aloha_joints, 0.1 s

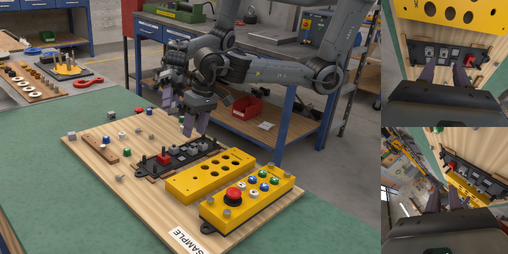R joints -3 10 -14 98 -41 -22 -51, 489 -19 144, 55 71 -43, -62 0 -79, 23. L joints 6 -2 -22 97 2 -95 -66, 464 78 103, 13 -5 -99, 99 8 13, 44. Torso joints 601. Base. Camera 986 750 565, -53 -71 -47, -81 58 5
[0.098, -0.038, -0.382, 1.689, 0.039, -1.652, -1.149, 0.47, -0.053, 0.176, -0.237, 1.712, -0.723, -0.384, -0.896, 0.24, 0.601, 0.000, 0.000, 0.000]

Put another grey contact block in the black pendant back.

[-0.064, 0.015, -0.373, 1.850, -0.006, -1.352, -1.187, 0.47, -0.050, 0.170, -0.242, 1.705, -0.712, -0.387, -0.904, 0.01, 0.601, 0.000, 0.000, 0.000]
